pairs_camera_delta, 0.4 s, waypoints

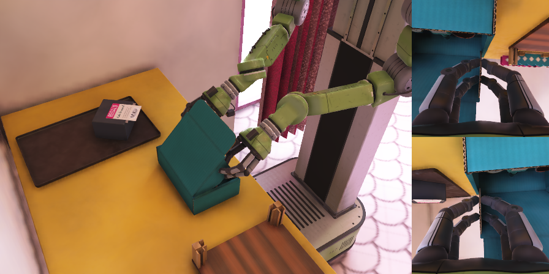R -52 -34 1193, -75 66 4, 47 58 -66, 1, tips 18 -9 146, 18 9 145, -18 8 147, -18 -9 145. L 50 91 1063, -74 67 3, 53 61 -59, 0, tips 18 6 145, 18 -6 145, -18 -7 146, -18 5 145. Base. Camera 922, 0 -72 -69

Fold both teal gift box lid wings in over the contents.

R: position x=+0 y=+0 z=+0 rotation rx=-0.1 ry=+0.0 rz=+0.1 grip=+16 thumb thumb_x=+0 thumb_y=-10 thumb_z=+0 index index_x=+0 index_y=+7 index_z=+1 middle middle_x=+0 middle_y=+9 middle_z=+0 ring ring_x=+0 ring_y=-9 ring_z=+1 | L: position x=+0 y=+0 z=+0 rotation rx=+0.1 ry=-0.2 rz=+0.1 thumb thumb_x=+0 thumb_y=-24 thumb_z=-15 index index_x=+0 index_y=+34 index_z=-24 middle middle_x=+0 middle_y=+37 middle_z=-26 ring ring_x=+0 ring_y=-34 ring_z=-24 | base forward=+0 left=+0 turn_left=+0.0
